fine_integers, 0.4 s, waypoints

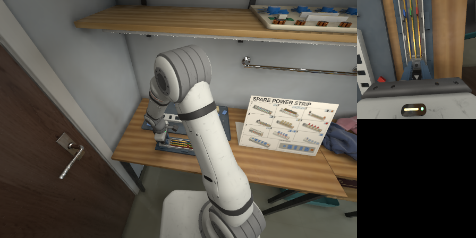R 446 236 50, 8 -21 -98, -98 14 -11, 21. Base. Camera 3 153 726, 67 2 -74, 4 -100 0
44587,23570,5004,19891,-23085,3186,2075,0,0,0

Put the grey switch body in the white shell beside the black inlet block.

44744,23651,4596,19240,-22032,2983,0,-1,0,0
